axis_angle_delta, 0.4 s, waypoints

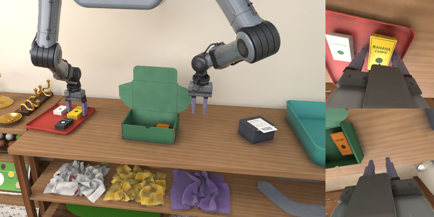R 126 -270 1023, 0 0 -100, 2 -100 0, 35. L 270 363 882, 0 0 -100, -10 -100 0, 76. Base. Camera -966 -308 1544, 89 16 -43, 18 -98 1

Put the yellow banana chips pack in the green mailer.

right position: 0.0 0.0 0.0
left position: 0.0 0.0 0.0; gripper: 7.1
base: 0.0 0.0 0.0
